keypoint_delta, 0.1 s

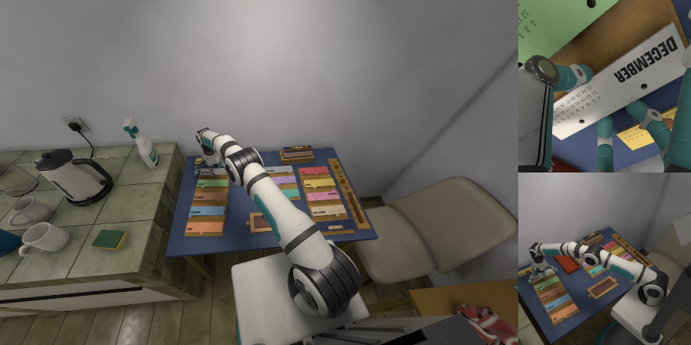R -254 820 692, 0 100 0, -1 0 100, 49, tips 0 -33 147, 104 -33 137, 19 26 147, -19 27 146, -104 -34 137. Base. Camera 844, 0 77 64, 100 0 0

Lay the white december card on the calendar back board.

R500500500500500515500500485t500505498i495502503m498496499r501498499l501500500
